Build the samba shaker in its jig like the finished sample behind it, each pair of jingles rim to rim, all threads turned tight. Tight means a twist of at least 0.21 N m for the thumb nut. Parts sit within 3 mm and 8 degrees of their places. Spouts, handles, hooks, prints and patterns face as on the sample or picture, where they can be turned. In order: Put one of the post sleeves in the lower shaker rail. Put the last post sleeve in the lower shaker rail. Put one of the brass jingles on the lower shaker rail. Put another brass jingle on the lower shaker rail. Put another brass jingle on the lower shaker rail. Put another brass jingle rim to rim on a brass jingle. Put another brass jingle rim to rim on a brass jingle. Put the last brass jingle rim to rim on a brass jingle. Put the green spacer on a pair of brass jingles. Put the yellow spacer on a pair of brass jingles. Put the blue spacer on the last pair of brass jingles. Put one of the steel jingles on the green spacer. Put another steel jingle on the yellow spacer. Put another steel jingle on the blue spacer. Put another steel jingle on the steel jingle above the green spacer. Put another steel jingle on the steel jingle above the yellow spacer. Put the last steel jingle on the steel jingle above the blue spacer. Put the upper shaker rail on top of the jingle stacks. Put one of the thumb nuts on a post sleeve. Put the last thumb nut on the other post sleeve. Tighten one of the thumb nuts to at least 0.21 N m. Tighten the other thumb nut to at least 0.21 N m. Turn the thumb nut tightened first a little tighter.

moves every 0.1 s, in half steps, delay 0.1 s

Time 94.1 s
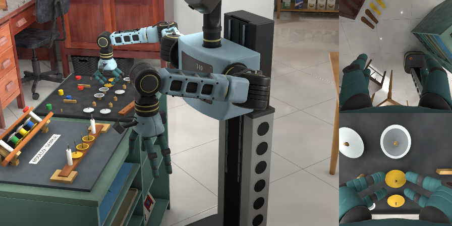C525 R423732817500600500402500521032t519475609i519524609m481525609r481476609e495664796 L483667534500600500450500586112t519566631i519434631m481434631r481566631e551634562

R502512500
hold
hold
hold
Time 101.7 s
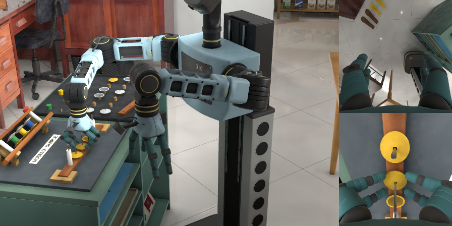C525 R415729662500600500402500521032t519476609i519524609m481525609r481476609e432661735 L484667533500600500450500586112t519566631i519434631m481434631r481566631e551634562

R500476502e498484500
hold
hold
hold
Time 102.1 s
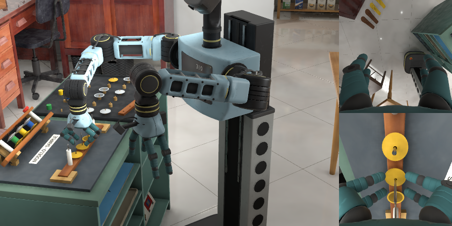C525 R415726662500600500402500521032t519476609i519524609m481525609r481476609e432658736 L484667533500600500450500586112t519566631i519434631m481434631r481566631e551634562

hold
R502490502
R502478502
R502458502
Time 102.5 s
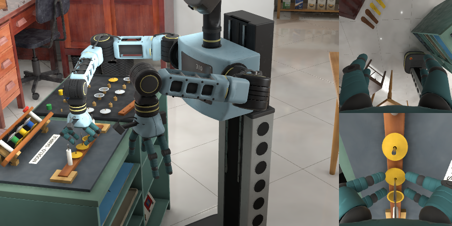C525 R415725662500600500402500521032t519476609i519524609m481525609r481476609e432658736 L483667533500600500450500586112t519566631i519434631m481434631r481566631e551634562

R501442506
R502426520
R504418540
R507432582
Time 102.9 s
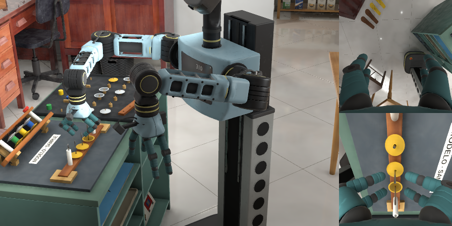C525 R415715663500600500402500521032t519476609i519524609m481525609r481476609e432655737 L484667533500600500450500586112t519566631i519434631m481434631r481566631e551634562

R509452621
R511476651
R512490665
R513500669
